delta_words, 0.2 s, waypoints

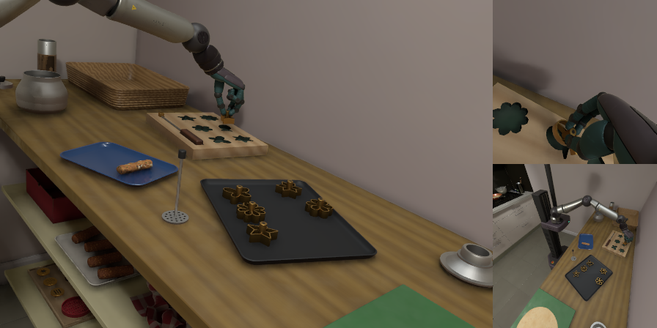R -7 329 1329, 6 100 3, 90 -7 44, 5, tips 15 36 124, 24 56 125, 6 56 125, -10 42 56, -22 42 51. Base. Camera 412, 5 34 94, 99 -15 0

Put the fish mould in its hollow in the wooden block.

R down 8 away 1 tipaway 0 close 5t501510496i499495498m500495498r500499501l500500500 B500500500
